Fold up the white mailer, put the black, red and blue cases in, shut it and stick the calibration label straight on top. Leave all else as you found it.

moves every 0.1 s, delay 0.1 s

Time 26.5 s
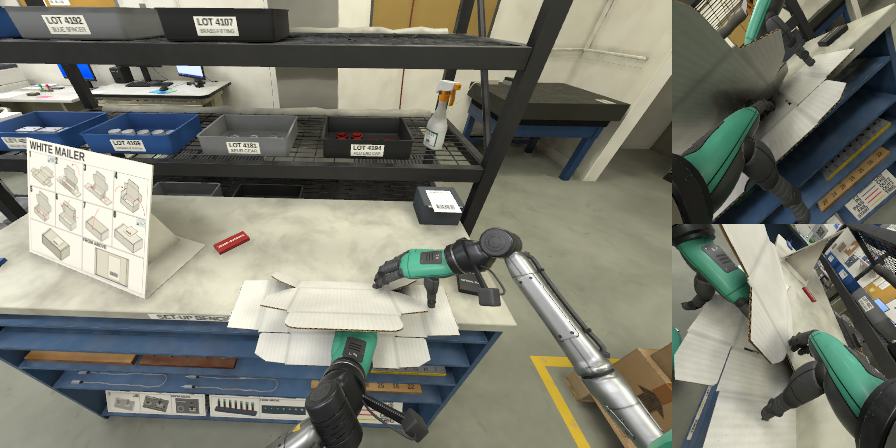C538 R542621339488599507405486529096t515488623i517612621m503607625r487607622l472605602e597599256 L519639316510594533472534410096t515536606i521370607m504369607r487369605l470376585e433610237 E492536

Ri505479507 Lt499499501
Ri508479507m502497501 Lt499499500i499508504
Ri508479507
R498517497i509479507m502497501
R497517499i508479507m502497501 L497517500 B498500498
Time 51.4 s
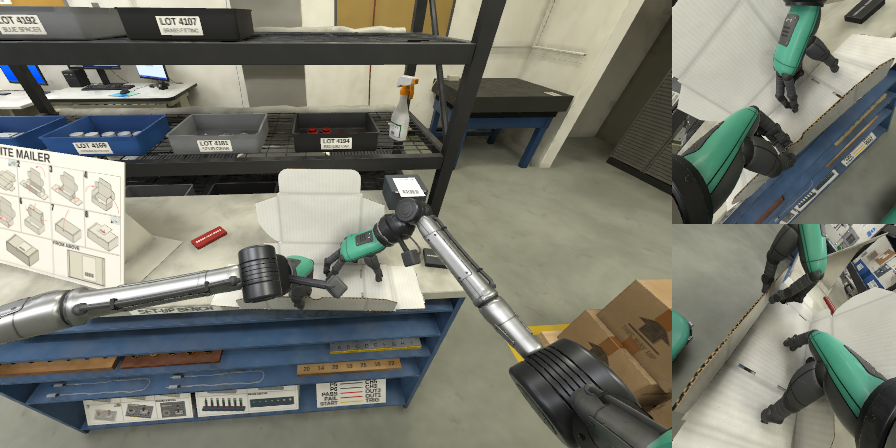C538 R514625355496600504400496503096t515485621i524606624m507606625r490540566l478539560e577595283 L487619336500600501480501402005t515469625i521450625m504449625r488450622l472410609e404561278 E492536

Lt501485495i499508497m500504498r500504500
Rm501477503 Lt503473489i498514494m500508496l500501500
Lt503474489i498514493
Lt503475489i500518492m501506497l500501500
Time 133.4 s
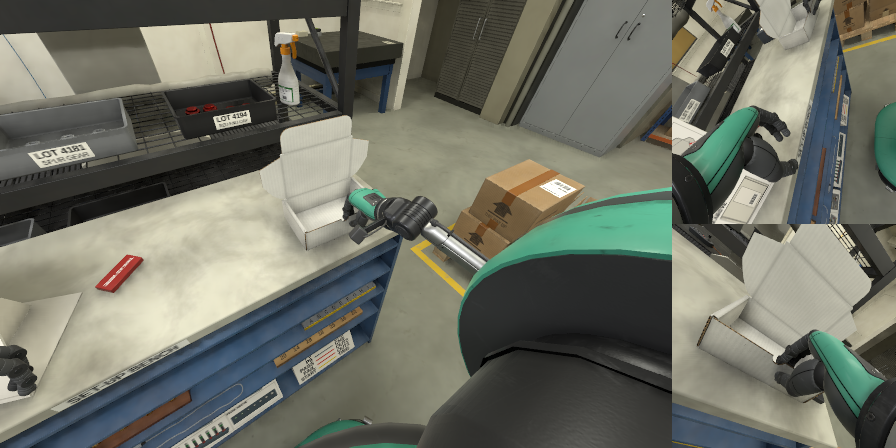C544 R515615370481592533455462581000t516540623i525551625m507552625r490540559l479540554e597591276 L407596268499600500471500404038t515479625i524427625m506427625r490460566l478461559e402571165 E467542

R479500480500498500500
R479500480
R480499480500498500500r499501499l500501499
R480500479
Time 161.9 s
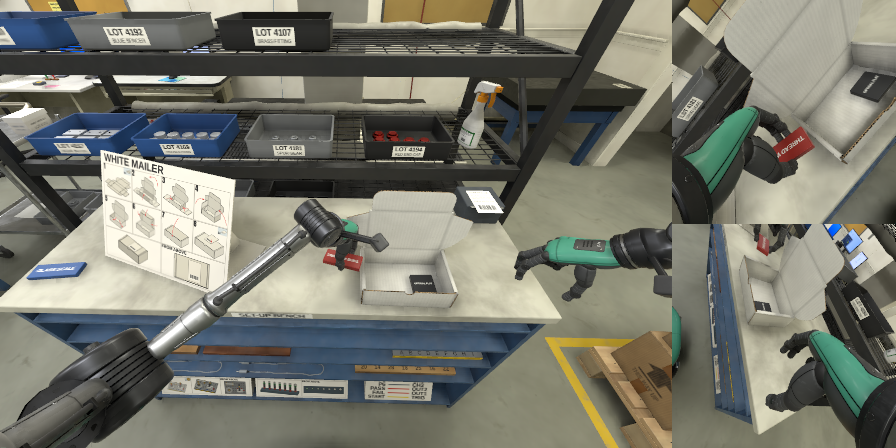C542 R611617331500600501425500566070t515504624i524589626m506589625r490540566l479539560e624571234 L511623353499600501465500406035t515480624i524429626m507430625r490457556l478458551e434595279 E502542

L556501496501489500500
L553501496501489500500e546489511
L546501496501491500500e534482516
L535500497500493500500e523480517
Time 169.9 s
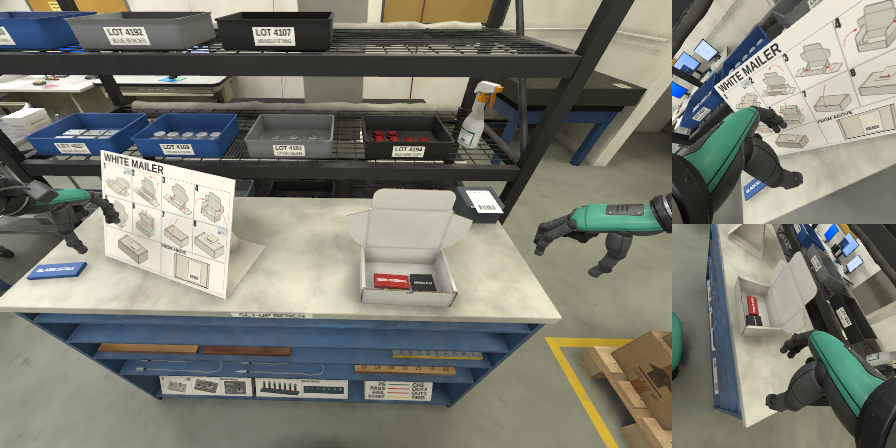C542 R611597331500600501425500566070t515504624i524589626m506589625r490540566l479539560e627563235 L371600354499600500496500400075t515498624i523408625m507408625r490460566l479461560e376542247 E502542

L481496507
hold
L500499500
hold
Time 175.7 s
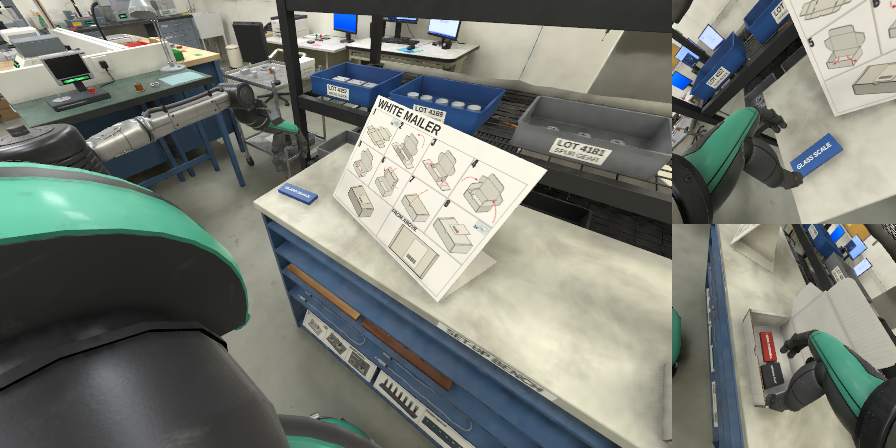C544 R647595238501600501483500598070t515504624i524589626m506589625r490540566l479539560e598574159 L468597414500600501435501424075t515498624i523408625m507408625r490460566l479461560e413545322 E540542

R500501500 L500503500t500497500i500503500m499502500
L502513499t500496500
L504526498500499500500t501487500i500507500m500506499r500500499l500500498
L505541497t500498500i500502500m500501500r500500501l501500500
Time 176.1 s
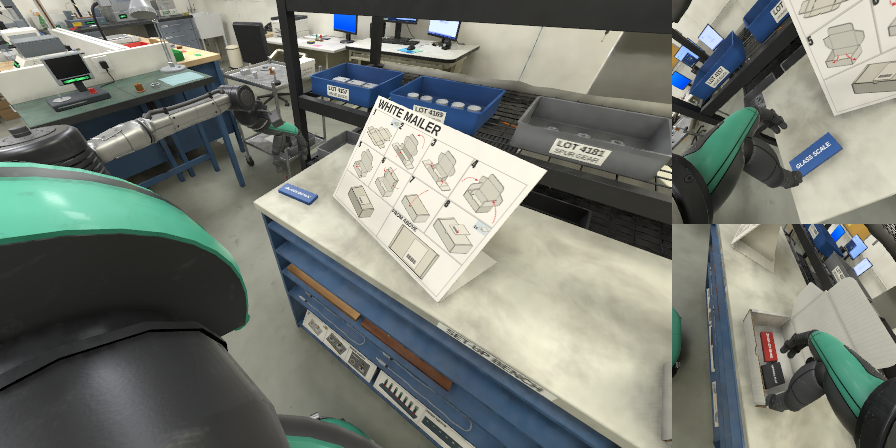C544 R647595238501600500483500598070t515504624i524589626m506589625r490540566l479539560e598574159 L468599414500600501435500424071t515496624i523410625m506410625r490460566l479461560e413546322 E540542

L505549497500499500500m500501500
L503547498l500500501
L502537499
L500526500
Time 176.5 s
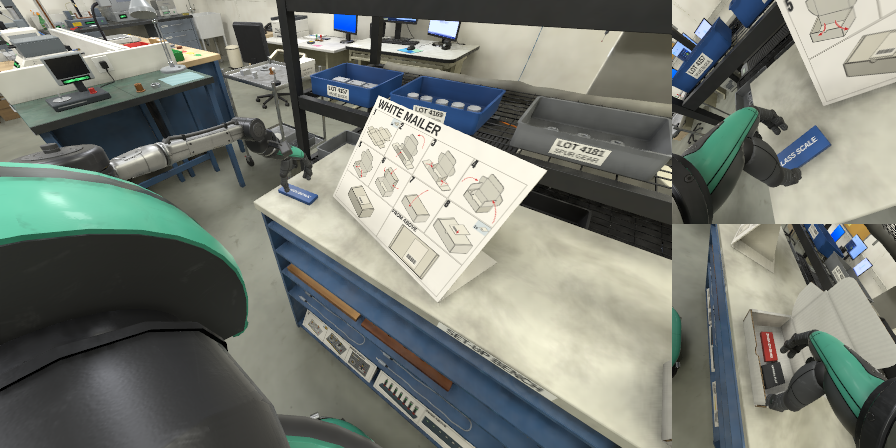C544 R647595238501600500483500598070t515504624i524589626m506589625r490540566l479539560e598574159 L470616413500600500436500423066t515493624i523413625m506412625r490460566l479461560e416553322 E540542

L500519499
L500511500
L500505500
hold
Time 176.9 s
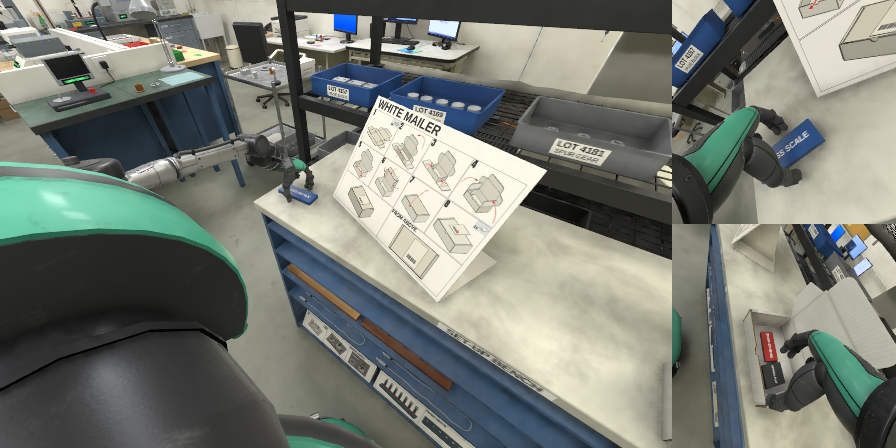C544 R647595238501600501483500598070t515504624i524589626m506589625r490540566l479539560e598574159 L471624413500600501436501423066t515494624i523413625m506413625r490460566l479461560e417557323 E540542

Li501500500
Lm500499501
Lt500494500i500506500m500505501
Lt500488500i500511500m500510500
Lt500487500i500513500m500512500
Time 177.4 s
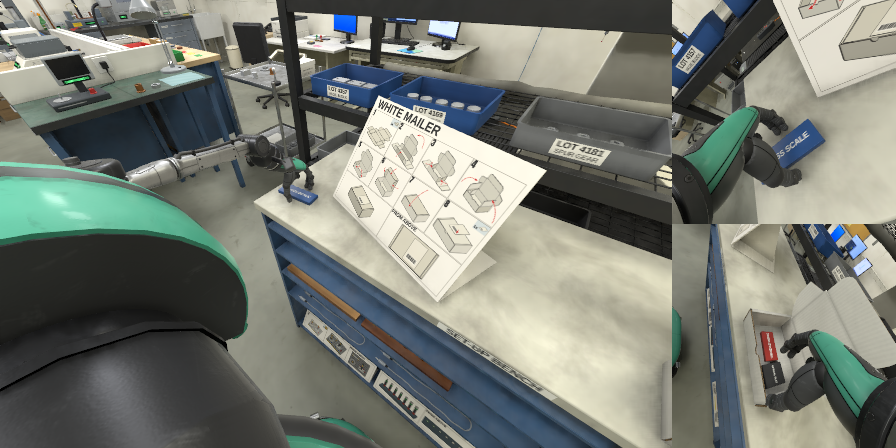C544 R647596238501600501483500598070t515504624i524589626m506589625r490540566l479539560e598574159 L471624414500600502436501423063t515493624i524416625m506414625r490460566l479461560e417557323 E540542

Lt500488500i500511500m500512500
Lt500489500i500505500m500504500
Lt500491500i500504500m500504500
Lt501489498i499506499m500505499r500500499l500500499
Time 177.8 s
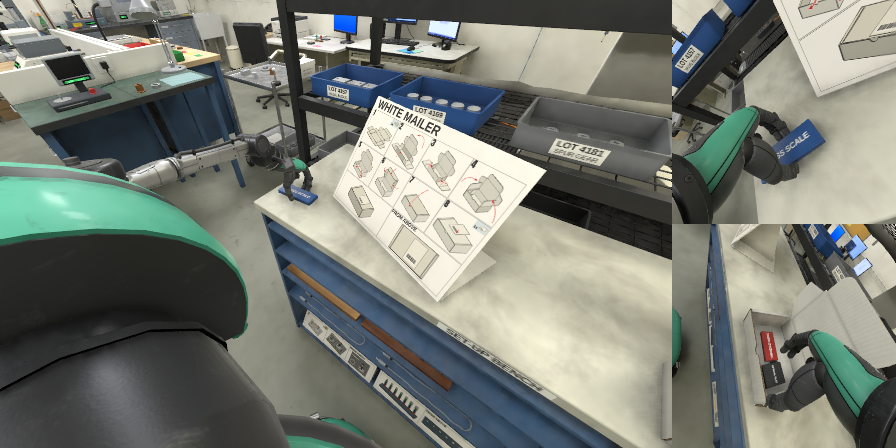C544 R647596238501600501483500598070t515504624i524589626m506589625r490540566l479539560e598574159 L470624414500600501436500423044t515485625i524426625m506426625r490460566l479461560e417557323 E540542

Lt502473494i498514497m500512496r500500497l501500497
Lt504461487i498521494m500517493
Lt504465489i498519495m499516494r500500497l501499497
Lt504464489i498521495m499517495r500500497l501500497
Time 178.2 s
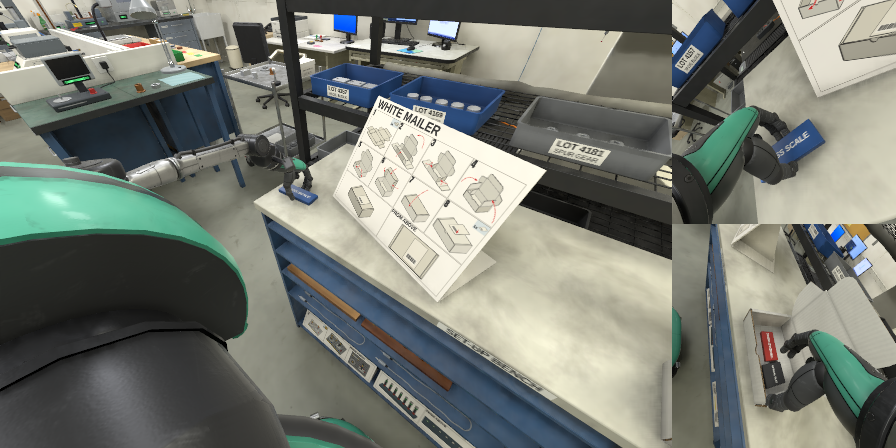C544 R647596238501600501483500598070t515504624i524589626m506589625r490540566l479539560e598574159 L471624414500600501436501423039t514482624i524427625m506428624r490460564l479461557e417557323 E540542

Lt503467490i498520495m499516495r500500497l500500498
Lt503471492i498517496m500515495r500500497l500500498
Lt502475494i498514497m500512496r500500497l500500498
Lt502479495i499512497m500510497l500499498
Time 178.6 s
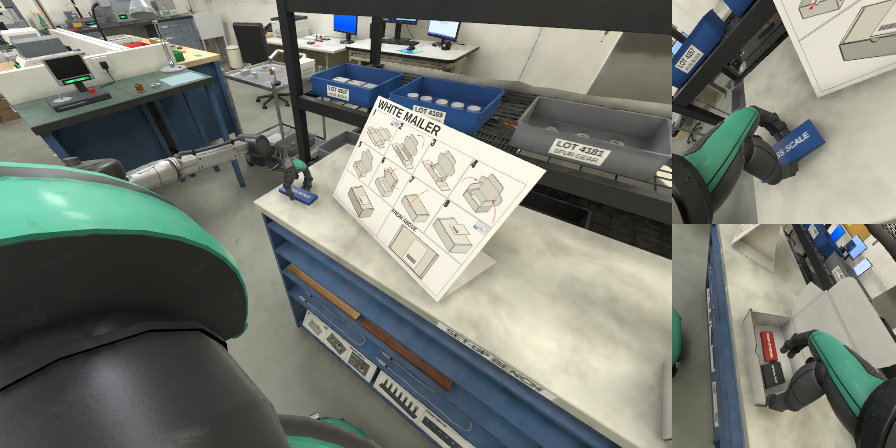C544 R647596238501600501483500598070t515504624i524589626m506589625r490540566l479539560e598574159 L471624414500600501436501423039t515482624i524428625m506429625r491460560l479461554e417557323 E540542

L499504499t502482497i499510498m499508498r499499498l500499498
L499494499t502483497
L499480499r500499499l500499499
L500461500t502480496i499511498r500499499
L500450499t502478496i499512498m500509497l500499499
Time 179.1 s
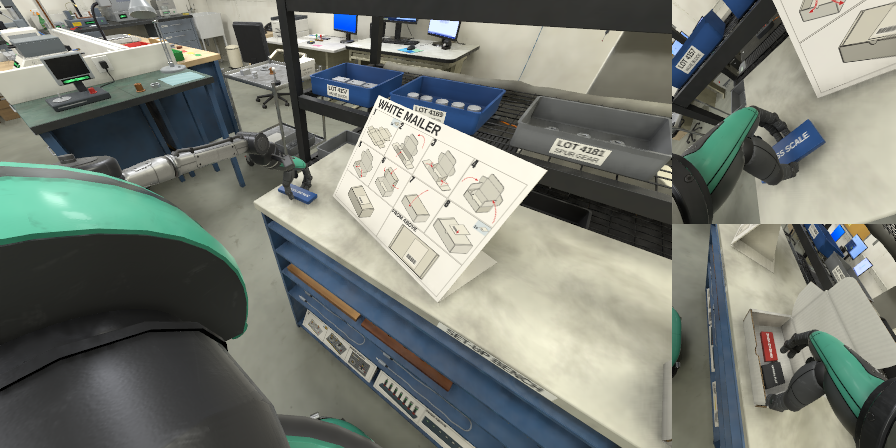C544 R647595238501600500483500598070t515504624i524589626m506589625r490540566l479539560e598574159 L470621413500600501436500423040t515483624i524428625m506429625r490459557l479459552e416555322 E540542

L503448490500499500500t502477495m500510497r500499499
L507455478500497500500r500499499
L511470464500496500500r500499499
L514485453500495500500t502478496r499499499
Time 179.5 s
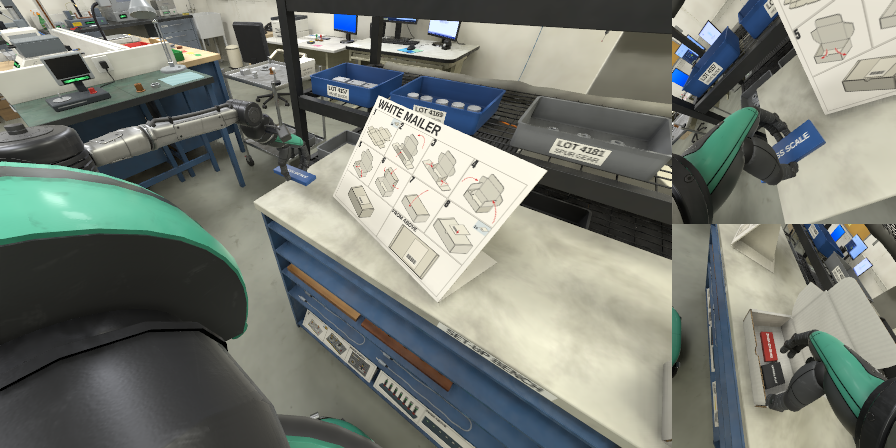C544 R647595238501600500483500598070t515504624i524589626m506589625r490540566l479539560e598574159 L472602409499600501438501422040t514483624i524428626m506429625r490458556l478458551e411542320 E540542

L516494447499494500500e492448483
L517496445499494499500t502479496m500509497
L517496446499494499500
L516496446499494500500t503480496i498511497
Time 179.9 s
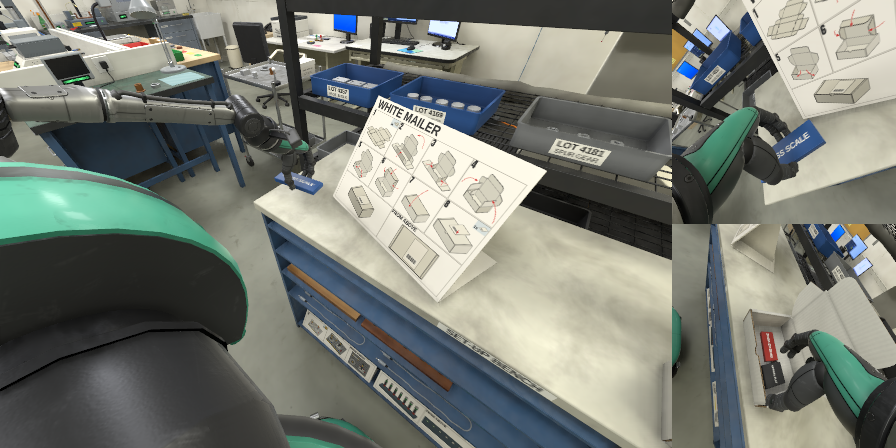C544 R647596238501600500483500598070t515504624i524589626m506589625r490540566l479539560e598574159 L478598390500600502444501417040t514483624i524428626m506429625r490457556l478458551e407520314 E540542

L516495447499494500500
L516495449499494500500i499511498
L514496456499495500500t502478496
L511497465500496500500t502477495i499512497m499509497
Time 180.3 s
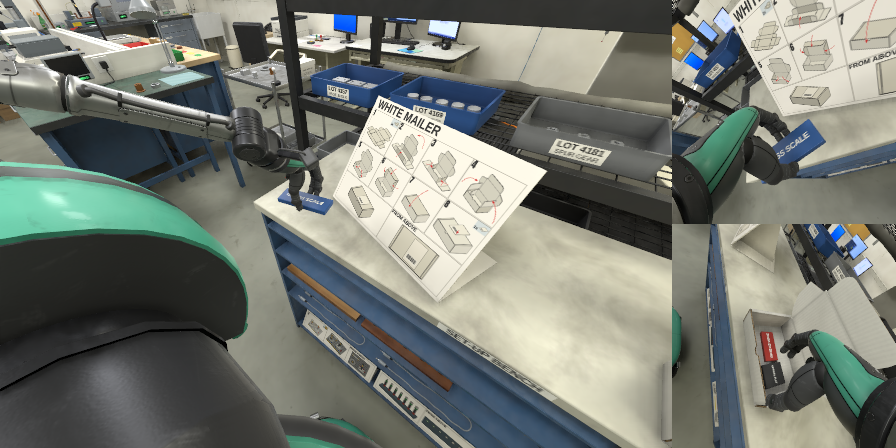C544 R647596238501600500483500598070t515504624i524589626m506589625r490540566l479539560e598574159 L484596368500600501451501413040t515483624i524428625m507429625r490457556l478458551e406511307 E540542

L507498479
L503499492t502479496
L500500500499500500500t502478496
hold
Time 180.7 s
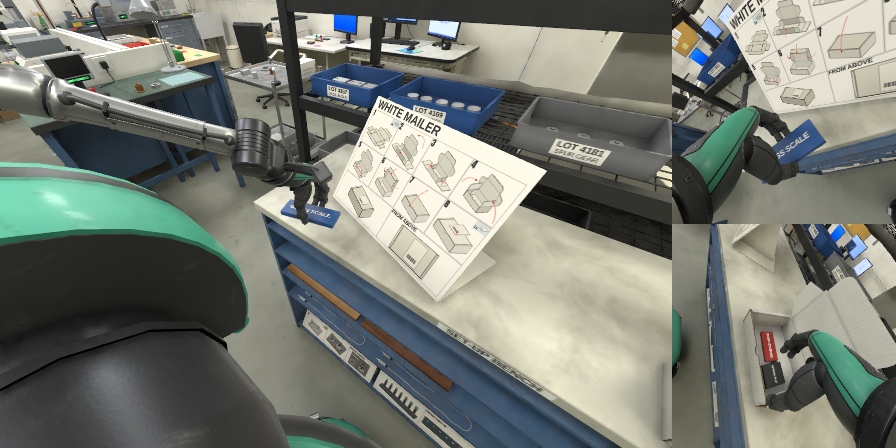C544 R647596238501600500483500598070t515504624i524589626m506589625r490540566l479539560e598574159 L487595358500600502454501411040t515483624i524428625m506429625r490457556l478458551e405510306 E540542

L500500500
E493500
E471500
E438500
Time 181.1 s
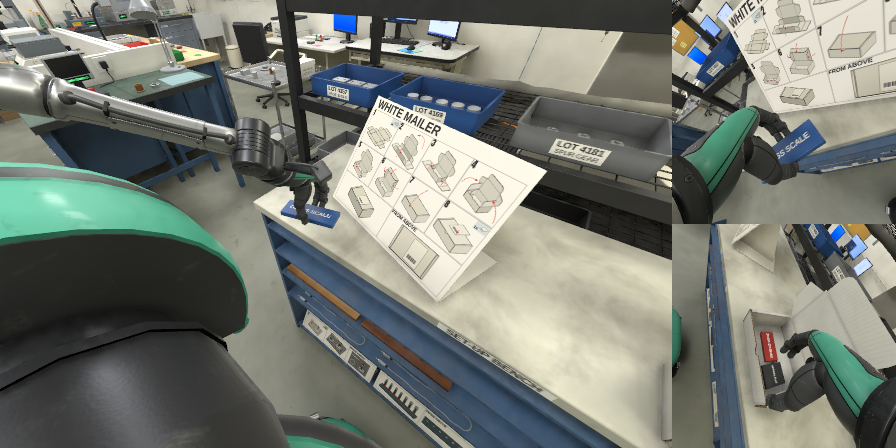C544 R647596238501600500482500598070t515504624i524589626m506589625r490540566l479539560e598574159 L487595358500600501454501411040t515483624i524428625m506429625r490457556l478458551e405510305 E540542

E405500
E383500
E379500
E394500
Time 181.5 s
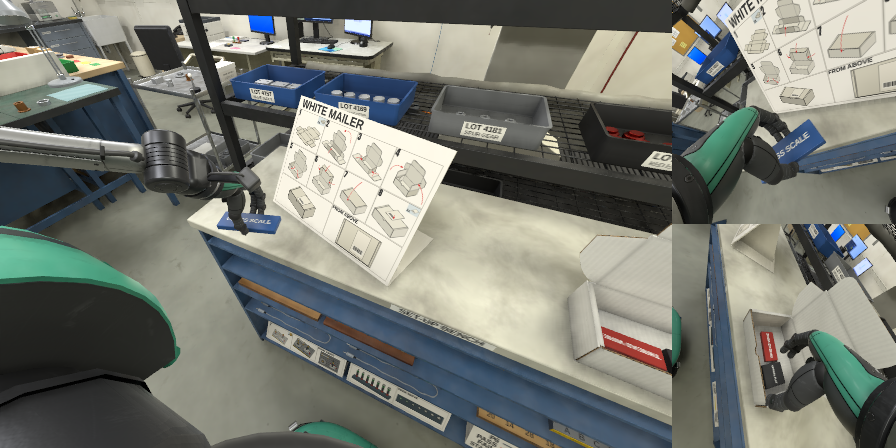C544 R638595281501600501453500588070t515504624i524589626m506589625r490540566l479539560e615574191 L449595348500600501483501401040t515483624i524428625m506429625r490457556l478458551e387510272 E522542

E426500
hold
hold
hold
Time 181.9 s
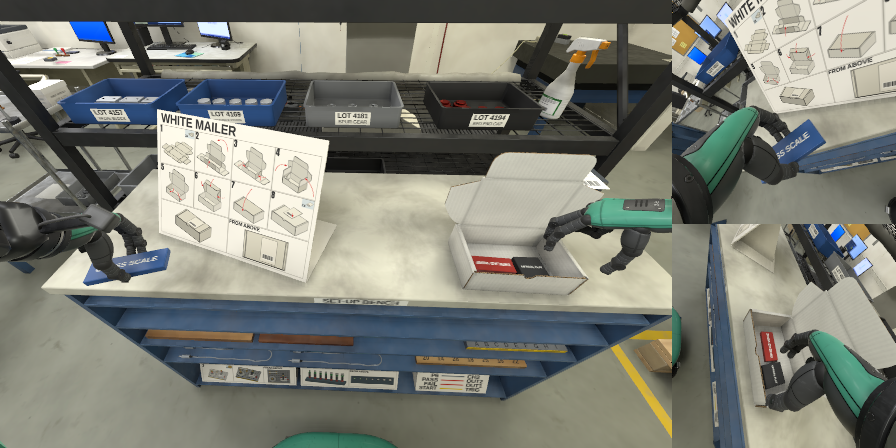C545 R611595326501600501425500566070t515504624i524589626m506589625r490540566l479539560e622574234 L411595320500600501520501402040t515483624i524428625m506429625r490457556l478458551e380510228 E501542

hold
hold
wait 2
Lt502477495 B499498497
B497491489
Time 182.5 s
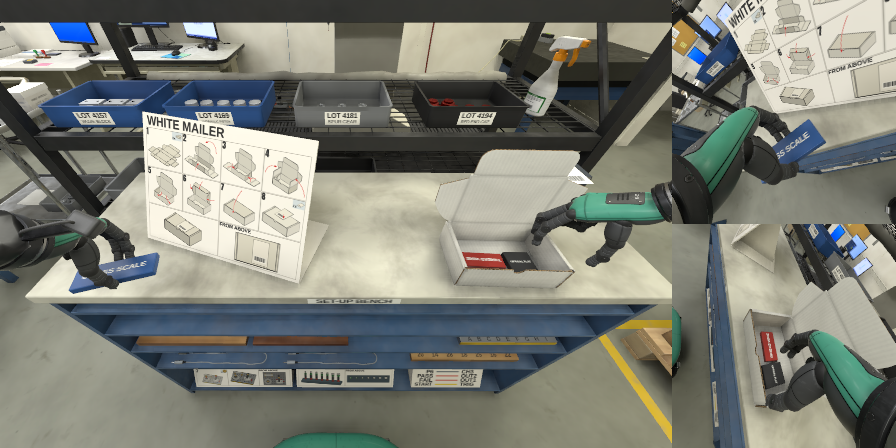C545 R609595328501600501423500564070t515504624i524589626m506589625r490540566l479539560e622574237 L409595318499600501522501402040t515483624i524428625m506429625r490457556l478458551e380510225 E500542

B494481478
B490472468
B487465459
B484460452
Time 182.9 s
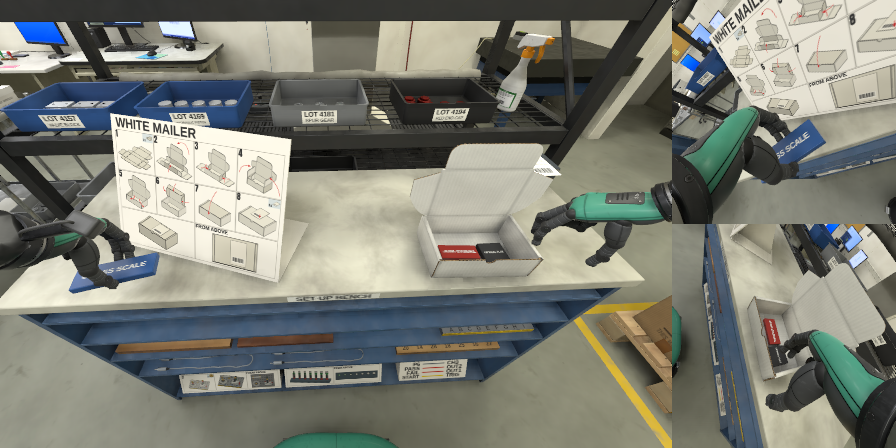C545 R609595328501600501423500564070t515504624i524589626m506589625r490540566l479539560e621573238 L409595318500600500522500402040t515483624i524428625m506429625r490457556l478458551e379510224 E500542

B483456447
B482454445
B482454444
B483456447
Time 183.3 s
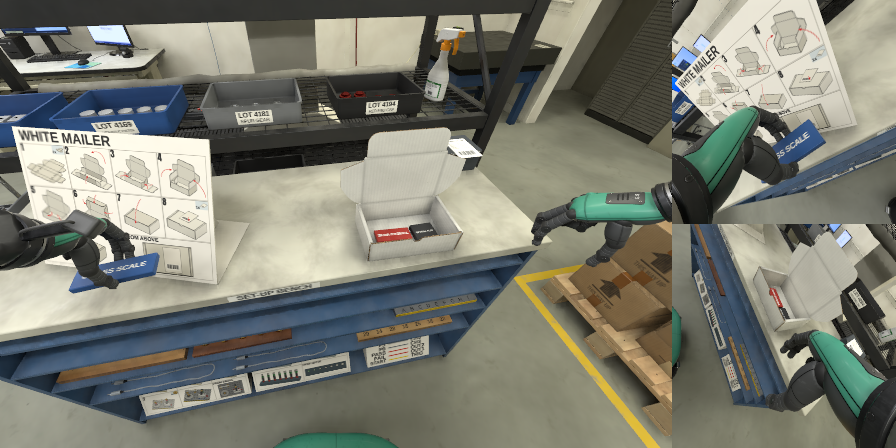C545 R609595328501600501423500564070t515504624i524589626m506589625r490540566l479539560e622574237 L409595318500600500522501402040t515483624i524428625m506429625r490457556l478458551e380510225 E500542

B485459451
B487464458
B489472466
B493481477
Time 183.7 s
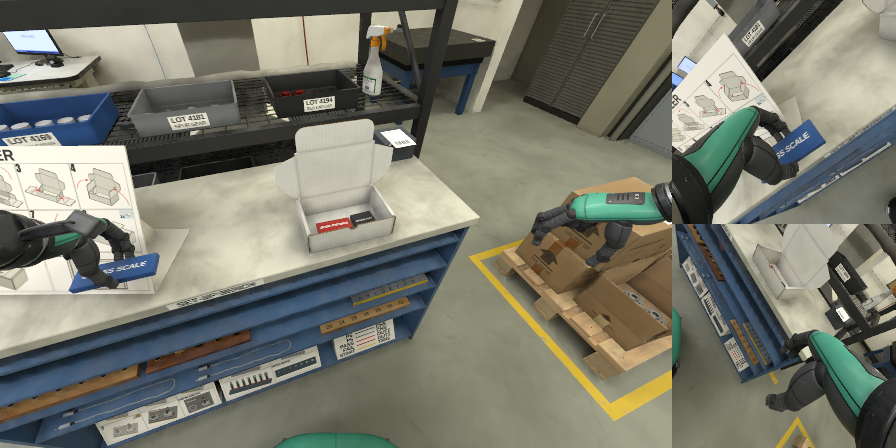C545 R609596328500600501423499564070t515504624i524589626m506589625r490540566l479539560e619574238 L409595318499600500522501402040t515483624i524428625m506429625r490457556l478458551e378510225 E500542

B497490488
hold
hold
hold
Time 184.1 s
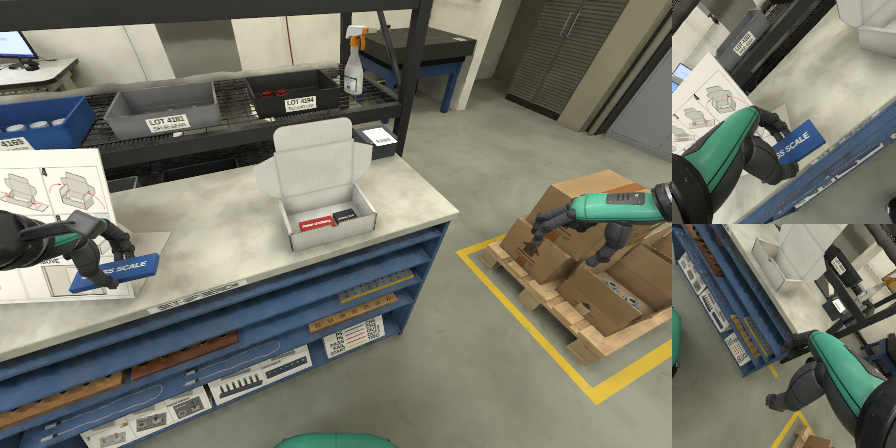C545 R609595329500600501423499564070t515504624i524589626m506589625r490540566l479539560e622574237 L409595318499600500522501402040t515483624i524428625m506429625r490457556l478458551e380510226 E500542

hold
hold
L512500506
L523502515
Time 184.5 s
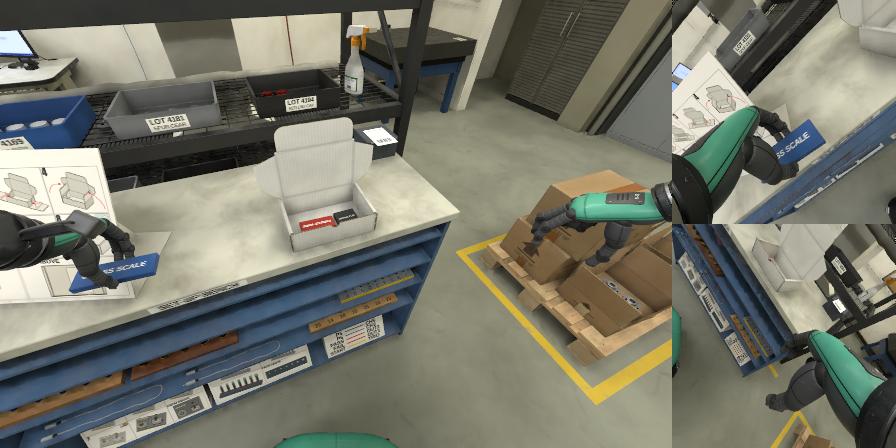C545 R609595329501600501423500564070t515504624i524589626m506589625r490540566l479539560e622574237 L409595318499600501522501402040t515483624i524428625m506429625r490457556l478458551e380510226 E500542

L534504523
L539504526
L543503527e497596540
L544502527
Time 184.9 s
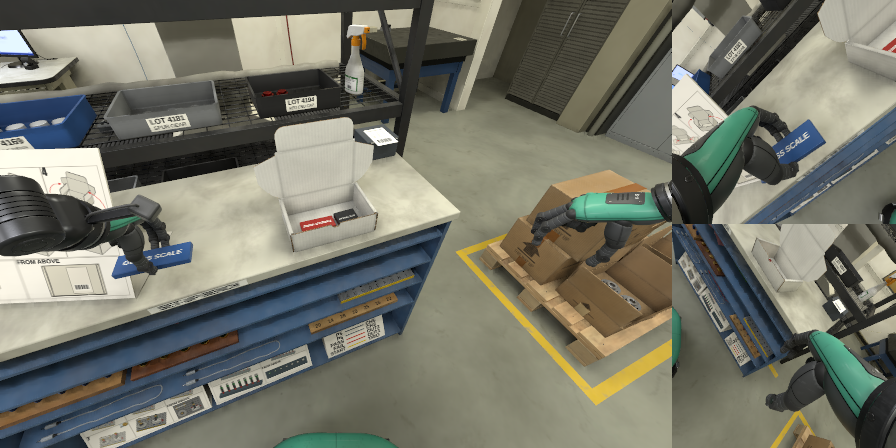C545 R609595328501600501423500564070t515504624i524589626m506589625r490540566l479539560e622574236 L423597327500600500522500402040t515483624i524428625m506429625r490457556l478458551e375529236 E500542

L547502528501500501500
L548504529
L550504530
L551504531
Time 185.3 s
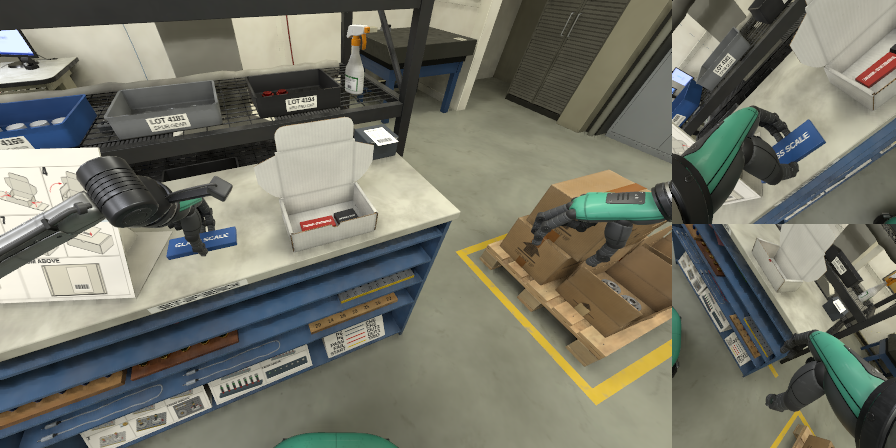C545 R609595328501600501423500564070t515504624i524589626m506589625r490540566l479539560e622574237 L441598339499600500523501403040t515483624i524428625m506429625r490457556l478458551e383564254 E500542

L551503530
L550503530
L549503530
L549504530
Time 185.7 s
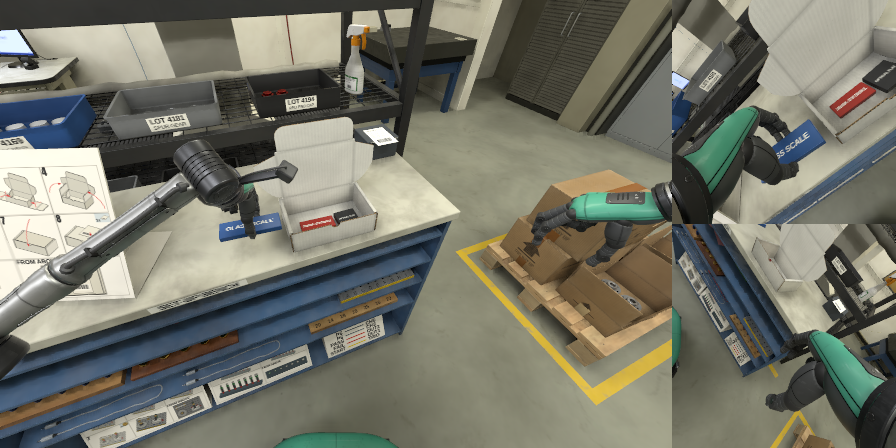C545 R609595328501600501423500564070t515504624i524589626m506589625r490540566l479539560e622573236 L461600351499600500522500403040t515483624i524428625m506429625r490457556l478458551e401576273 E500542

L549504530e544500532
L549504530501500500500
L548503530
L548504530
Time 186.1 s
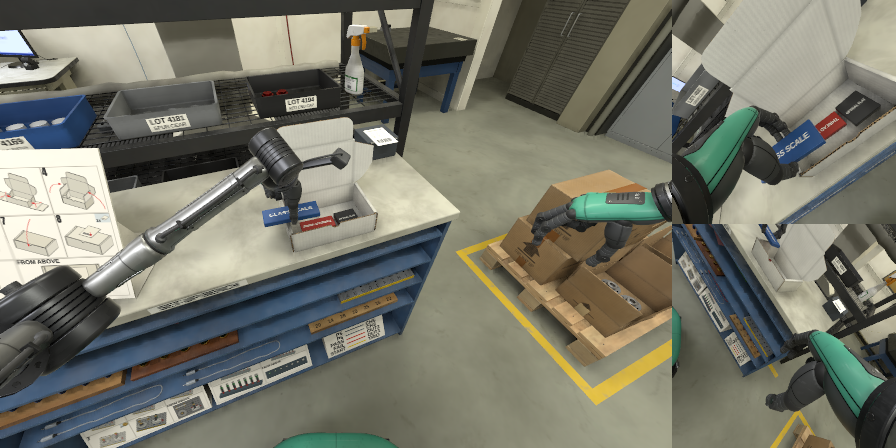C545 R609595328501600501423500564070t515504624i524589626m506589625r490540566l479539560e622574236 L481601363498600500522500403040t515483624i524428625m506429625r490457556l478458551e420577287 E500542

L543503527
L536503522
L522502515
L510501507
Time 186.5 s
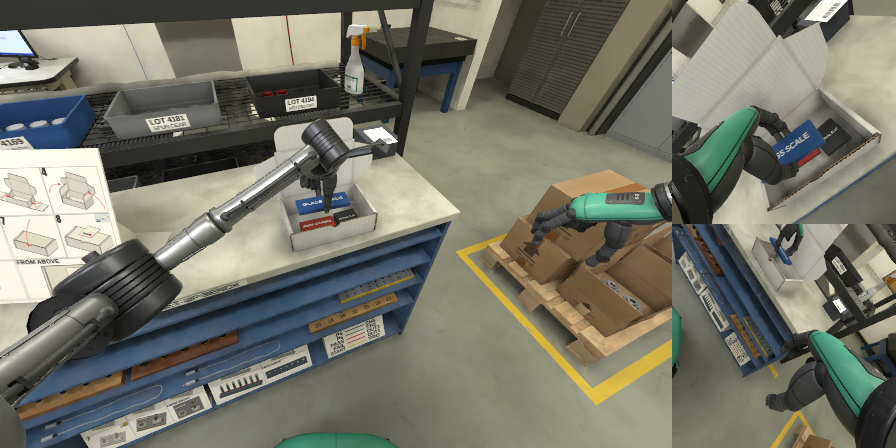C545 R609595328501600501423500564070t515504624i524589626m506589625r490540566l479539560e622574236 L497603373498600500522500403040t515483624i524428625m506429625r490457556l478458551e438574294 E500542

hold
hold
hold
L497510502
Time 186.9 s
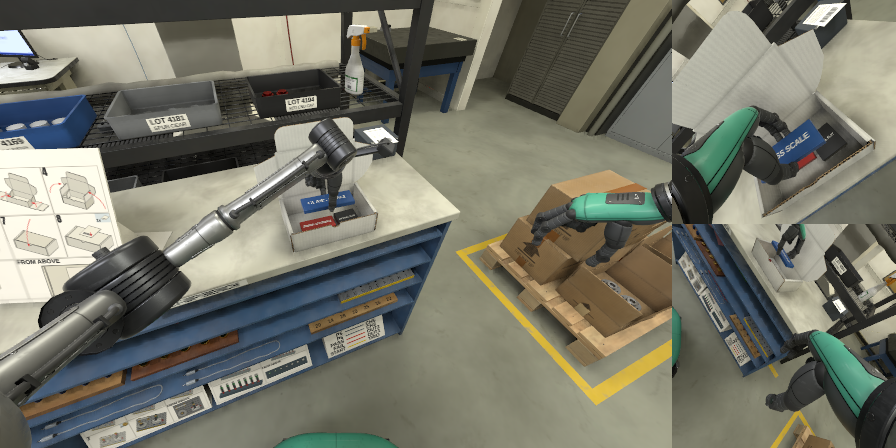C545 R609595328501600501423500564070t515504624i524589626m506589625r490540566l479539560e622574237 L499603374498600501522501403040t515483624i524428625m506429625r490457556l478458551e441573295 E500542

L496522504
L496532504
L498533502e499508495
L499526500
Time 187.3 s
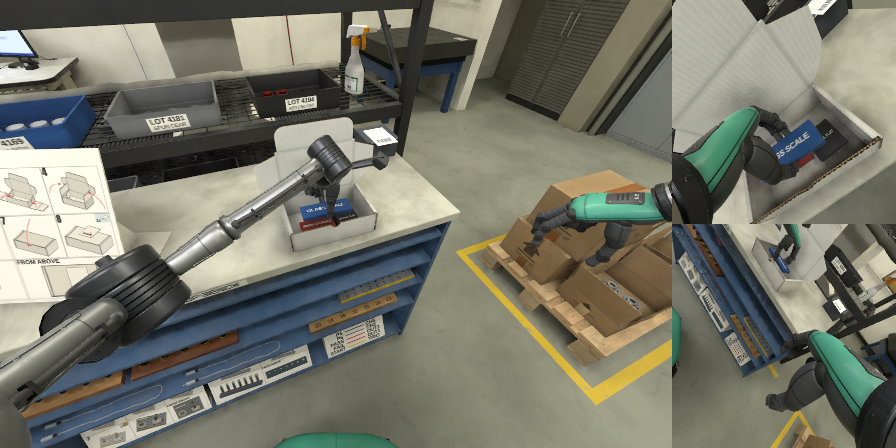C545 R609595328501600501423500564070t515504624i524589626m506589625r490540566l479539560e622574236 L497610375498600501522501403040t515483624i524428625m506429625r490457556l478458551e441576294 E500542

L499518500
L499512500
L500510500
L500506500
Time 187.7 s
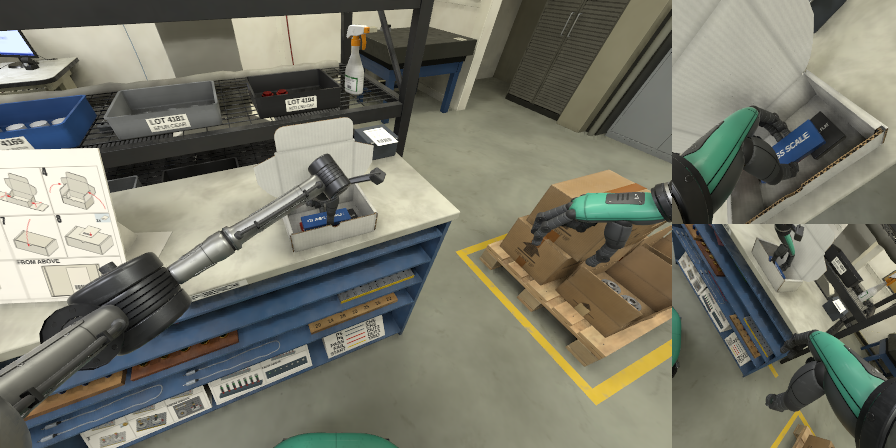C545 R609595328501600501423500564070t515504624i524589626m506589625r490540566l479539560e622574237 L497620376499600501522501403040t515483624i524428625m506429625r490457556l478458551e441578292 E500542

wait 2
Lt501488498i499506499m500505499
Lt500501500i500501500m500501500
Li500499500m500499500
Lt500501500i500498500m500498500
Lt500501500i500498500m500497500
